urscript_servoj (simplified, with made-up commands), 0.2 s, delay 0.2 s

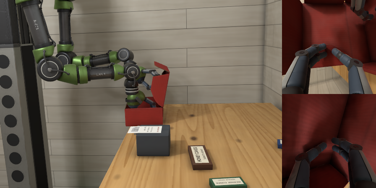R joints -21 3 87 0 -90 -10, 531 -33 805, 56 33 -76, 65 39 65, 12, tips 0 -14 145, 12 15 147, -12 15 147. L joints -7 -11 110 14 -68 -24, 556 85 943, 83 -48 -27, -24 13 -96, 13, tips 0 16 146, 12 -16 147, -12 -12 145. Torso joints 687. Base. Camera 673 -1435 1187, -13 97 -19, 99 12 -4
right: servoj([-0.3622, 0.0540, 1.5199, -0.0034, -1.5698, -0.1761])
right: rq_move(231)
right: set_thumb([0.000, -0.014, 0.145])
right: set_index([0.012, 0.015, 0.147])
right: set_middle([-0.012, 0.015, 0.147])
left: servoj([-0.1226, -0.1901, 1.9226, 0.2394, -1.1862, -0.4266])
left: rq_move(229)
left: set_thumb([0.000, 0.016, 0.146])
left: set_index([0.012, -0.016, 0.147])
left: set_middle([-0.012, -0.012, 0.145])
set_torso([0.687])
set_base([0.000, 0.000, 0.0000])

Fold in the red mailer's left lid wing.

right: servoj([-0.3615, 0.0574, 1.4873, -0.0013, -1.5468, -0.1772])
right: rq_move(174)
right: set_thumb([0.000, -0.043, 0.150])
left: servoj([-0.1198, -0.1528, 1.8897, 0.2395, -1.1911, -0.4268])
left: rq_move(225)
left: set_index([0.012, -0.015, 0.147])
left: set_middle([-0.012, -0.017, 0.148])
set_torso([0.686])
